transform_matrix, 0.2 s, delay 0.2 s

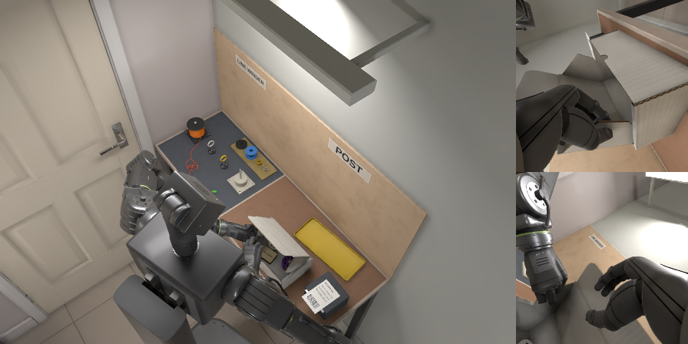R 299 -30 228, 73 18 -66, 50 52 69, 28, tips 12 19 104, 20 59 105, 5 59 105, -8 34 56, -18 33 50. L 399 54 124, 89 -19 -42, 19 98 -6, 0, tips 12 -33 104, 19 -43 104, 5 -45 104, -9 -36 47, -18 -35 43. Base. Camera -267 -473 1644, 47 35 -81, 59 -81 -1
right matrix: -0.462 0.503 0.731 0.299 0.839 0.516 0.175 -0.030 -0.289 0.694 -0.660 0.228; gripper: 0.028; thumb: 0.012 0.019 0.104; index: 0.020 0.059 0.105; middle: 0.005 0.059 0.105; ring: -0.008 0.034 0.056; little: -0.018 0.033 0.050
left matrix: -0.425 0.186 0.886 0.399 0.028 0.981 -0.192 0.054 -0.905 -0.057 -0.422 0.124; gripper: 0.000; thumb: 0.012 -0.033 0.104; index: 0.019 -0.043 0.104; middle: 0.005 -0.045 0.104; ring: -0.009 -0.036 0.047; little: -0.018 -0.035 0.043
base: 0.000 0.000 0.000

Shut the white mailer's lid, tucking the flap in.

right matrix: -0.331 0.615 0.716 0.313 0.930 0.083 0.359 -0.012 0.161 0.784 -0.600 0.265; thumb: 0.013 0.019 0.104; middle: 0.005 0.060 0.105; ring: -0.009 0.034 0.055; little: -0.017 0.033 0.050
left matrix: -0.429 0.187 0.884 0.399 0.029 0.981 -0.193 0.054 -0.903 -0.057 -0.426 0.123; thumb: 0.014 -0.052 0.095; index: 0.016 -0.029 0.097; middle: 0.005 -0.042 0.104; ring: -0.009 -0.035 0.047
